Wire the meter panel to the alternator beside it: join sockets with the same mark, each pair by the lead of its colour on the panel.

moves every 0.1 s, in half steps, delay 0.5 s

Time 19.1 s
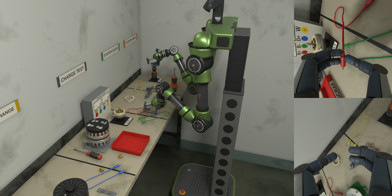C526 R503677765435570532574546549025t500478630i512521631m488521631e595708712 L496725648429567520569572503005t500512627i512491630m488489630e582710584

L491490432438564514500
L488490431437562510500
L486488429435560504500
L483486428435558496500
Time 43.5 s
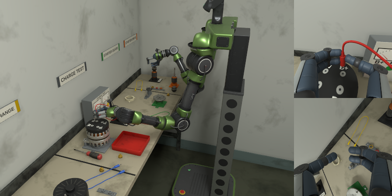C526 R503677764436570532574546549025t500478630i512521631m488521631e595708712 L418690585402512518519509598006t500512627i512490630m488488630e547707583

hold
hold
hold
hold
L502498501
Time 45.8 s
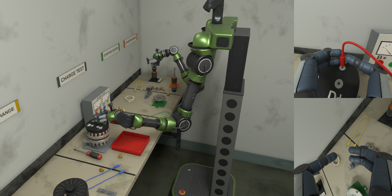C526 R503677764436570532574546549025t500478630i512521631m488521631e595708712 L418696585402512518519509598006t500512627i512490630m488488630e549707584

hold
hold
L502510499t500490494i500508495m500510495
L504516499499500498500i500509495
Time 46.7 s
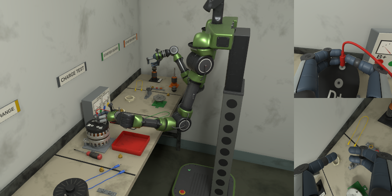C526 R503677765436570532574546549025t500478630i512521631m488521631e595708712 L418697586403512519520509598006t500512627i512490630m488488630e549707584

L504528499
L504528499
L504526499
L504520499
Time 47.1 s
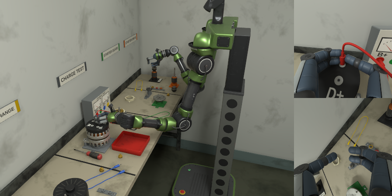C526 R503677765435570532574546549025t500478630i512521631m488521631e595708712 L418699586403514518520510598006t500512627i512490629m488488631e549707584

L504512499
L504508499
L504506499
hold
hold
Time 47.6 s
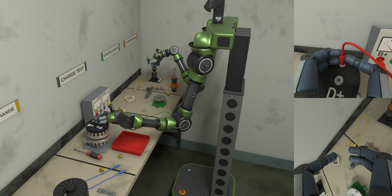C526 R504677765435569532574546549025t500478630i512521631m488521631e595708712 L418699586403515518520510597006t500511627i512490629m488488631e549707584

hold
hold
hold
L504502499t500489494m500511494
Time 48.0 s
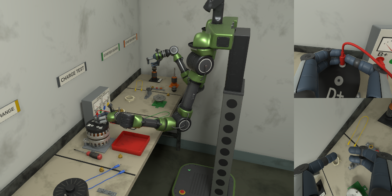C526 R503677765436570532574546549025t500478630i512521631m488521631e595708712 L418699586403516518520510598006t500511627i512490629m488488631e549707584

L504500499t500489493i500509495
L506498498m500512493
L508498500i500510495
L510498499
L510500499
L510504497
L508508498
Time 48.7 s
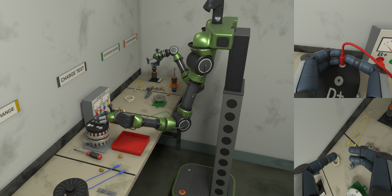C526 R503677765436570532574546549025t500478630i512521631m488521631e595708712 L418699585403516518520509598006t500511627i512490629m488488631e549707584

L508516498500506500500
L508524500499508498500
L508528498499498498500
L508530500501486498500
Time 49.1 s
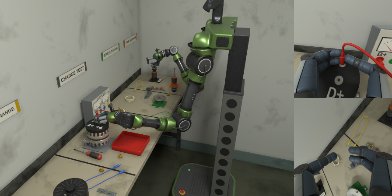C526 R503677764436570532574546549025t500478630i512521631m488521631e595708712 L418698585403516518520509598005t500511627i512490629m488488631e549707584

L508530500501490496500
L508528500501500496500
L506520498501506496500
L506512498
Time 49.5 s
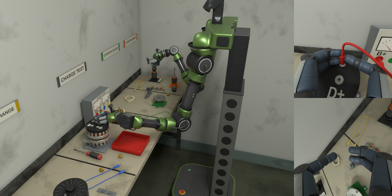C526 R503677765435570532574546549025t500478630i512521631m488521631e595708712 L419699585403515521522510597005t500511627i512490629m488488631e548707584

L506508498
L506506498
hold
L508506500
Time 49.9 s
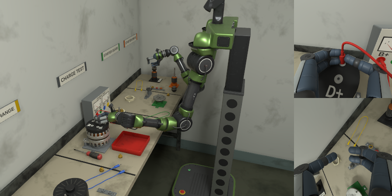C526 R504677765435570532574546549025t500478630i512521631m488521631e595708712 L419699585402515516518511598005t500511627i512489630m488488631e550707585

hold
hold
hold
L506502500t500488493i500511494m500513493
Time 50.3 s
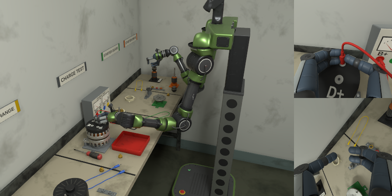C526 R503677765436570532574546549025t500478630i512521631m488521631e595708712 L419699585403516518520510598005t500511627i512489630m488488631e549707584

L506500500
L504500499
L502498499
hold
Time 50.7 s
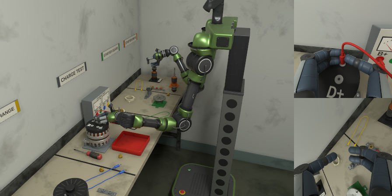C526 R503677765436570532574546549025t500478630i512521631m488521631e595708712 L419699585403516518520510598005t500511627i512489630m488488631e549707584

L501500502
L501504502
L500508500
L500518500500506500500
L502524499500508500500
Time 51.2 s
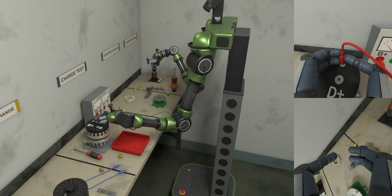C526 R503677764436570532574546549025t500478630i512521631m488521631e595708712 L419699585403516518520510598005t500511627i512489630m488488631e549707584

L502528499502498499500
L500530500501488498500
L501530502501496498500
L501530502501508496500
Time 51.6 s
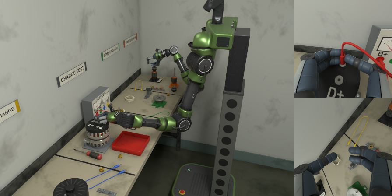C526 R503677764435570532574546549025t500478630i512521631m488521631e595708712 L418699585403516518520510598005t500511627i512489630m488488631e549707584

L500530500501504496500
L500530500501490496500
L501530502501492498500
L502526501503500497500
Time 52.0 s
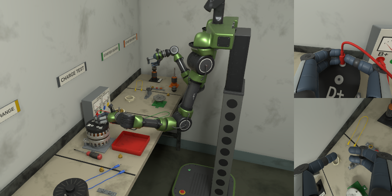C526 R504677765435569532574547549025t500478630i512521631m488521631e595707712 L418699585402515517518510598005t500511627i512489630m488488631e549707584

L502518499503506497500
L502510499
L500506500
L502504501
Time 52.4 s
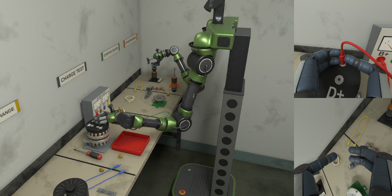C526 R504677765435569532574546549025t500478630i512521631m488521631e595708712 L418699585403515517519511598005t500510627i512489630m488488631e549707584

L502504501
hold
hold
hold
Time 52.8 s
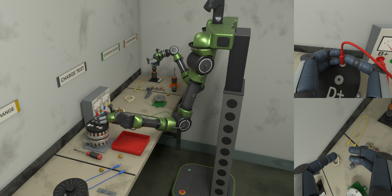C526 R503677765435570532574546549025t500478630i512521631m488521631e595708712 L418699585403516518520510598005t500510627i512489630m488488631e549707584

hold
L502502501t500487491i500513492m500514492
L502500501
L504498501
hold
L506498500
L508500500
L508504500
L506508500
